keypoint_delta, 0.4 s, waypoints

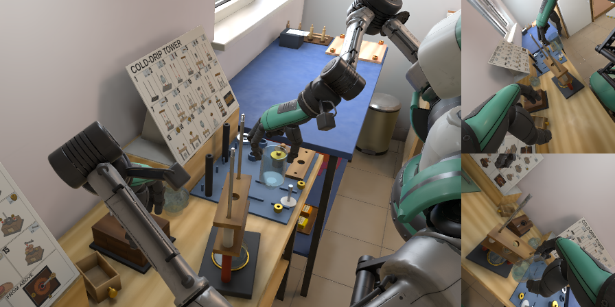R 114 484 733, 3 99 15, -97 -1 23, 49, tips 15 14 124, 24 78 126, 6 77 125, -10 43 56, -22 41 51. L -117 465 493, 0 100 0, -19 0 -98, 66, tips 15 -6 124, 24 -86 125, 6 -87 126, -10 -40 66, -21 -39 60. Base. Camera 1565, 2 55 83, 100 -4 0

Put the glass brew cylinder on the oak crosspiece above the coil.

R438490468486499506513500491t501515498i499492499m500492498r500500500l501499501 L500500500t500500500i500500500m500500500r500500500l500500500 B500500500
